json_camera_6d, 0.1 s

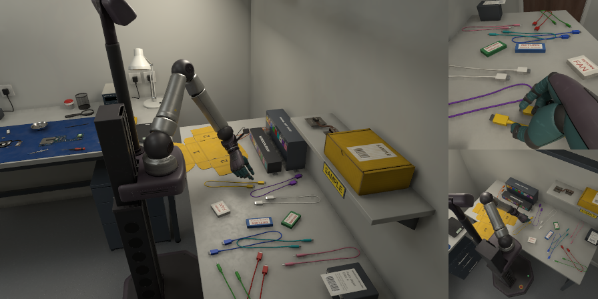R 129 120 1543, 63 70 32, -16 53 -83, 13, tips 15 27 124, 15 67 125, 6 44 74, -10 40 66, -22 39 59. Base. Camera 1819, -4 -85 -53
{"arm": {"position": [0.129, 0.120, 1.543], "rotation": [0.757, -0.477, -0.446, -0.159, 0.527, -0.835], "gripper": 0.013, "thumb": [0.015, 0.027, 0.124], "index": [0.015, 0.067, 0.125], "middle": [0.006, 0.044, 0.074], "ring": [-0.010, 0.040, 0.066], "little": [-0.022, 0.039, 0.059]}, "base": [0.000, 0.000, 0.000]}

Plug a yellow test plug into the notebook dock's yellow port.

{"arm": {"position": [0.150, 0.133, 1.547], "rotation": [0.762, -0.492, -0.421, -0.124, 0.527, -0.841], "gripper": 0.014, "thumb": [0.015, 0.027, 0.124], "index": [0.015, 0.067, 0.125], "middle": [0.006, 0.044, 0.074], "ring": [-0.010, 0.040, 0.065], "little": [-0.021, 0.039, 0.059]}, "base": [0.000, 0.000, 0.000]}
